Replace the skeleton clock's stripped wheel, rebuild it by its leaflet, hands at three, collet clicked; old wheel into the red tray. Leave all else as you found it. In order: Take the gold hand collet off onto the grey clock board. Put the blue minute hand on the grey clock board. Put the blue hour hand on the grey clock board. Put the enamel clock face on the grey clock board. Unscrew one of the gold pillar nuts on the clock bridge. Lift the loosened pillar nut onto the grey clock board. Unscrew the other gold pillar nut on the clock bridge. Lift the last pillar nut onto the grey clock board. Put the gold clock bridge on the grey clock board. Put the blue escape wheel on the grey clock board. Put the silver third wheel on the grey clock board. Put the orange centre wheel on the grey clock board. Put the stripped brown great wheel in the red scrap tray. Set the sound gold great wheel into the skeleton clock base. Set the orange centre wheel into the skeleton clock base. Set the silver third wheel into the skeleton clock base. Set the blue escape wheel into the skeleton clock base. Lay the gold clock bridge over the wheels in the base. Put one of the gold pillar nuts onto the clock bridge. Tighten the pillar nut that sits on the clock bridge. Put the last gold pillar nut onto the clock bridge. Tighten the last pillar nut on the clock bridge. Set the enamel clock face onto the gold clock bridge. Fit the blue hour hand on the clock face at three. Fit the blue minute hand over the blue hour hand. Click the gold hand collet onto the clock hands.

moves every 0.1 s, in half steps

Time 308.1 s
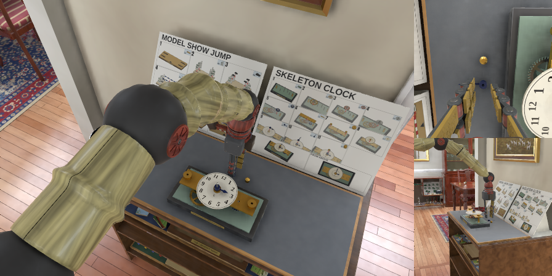C550 R525704395500600500460500409029e482573320

R500516497
R499522499
R497522497
R500514497
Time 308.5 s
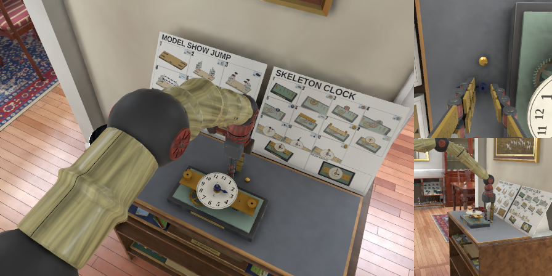C550 R525709394500600500460500409029e482576321

R500504497
hold
R500496497500500500479
hold
hold
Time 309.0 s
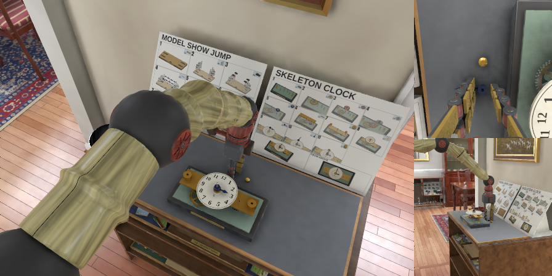C550 R525710394500600500460500409029e483577322

hold
hold
hold
hold
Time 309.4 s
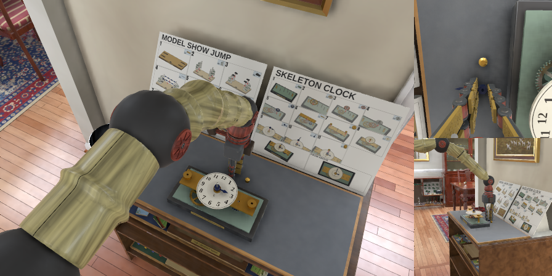C550 R525710394500600500460500409014e483577322

hold
hold
hold
hold
